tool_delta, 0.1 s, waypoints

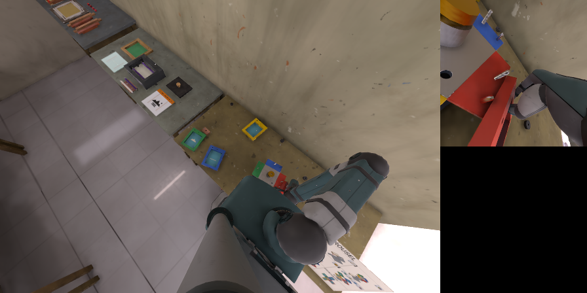R 460 1010 98, 15 98 -13, 65 0 76, 3, tips 15 34 124, 16 60 125, 7 44 67. Base. Camera 1892, 0 93 36, 100 0 0

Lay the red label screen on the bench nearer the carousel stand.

R496500493500500501497t504529487i506472486m500500498 B500500500
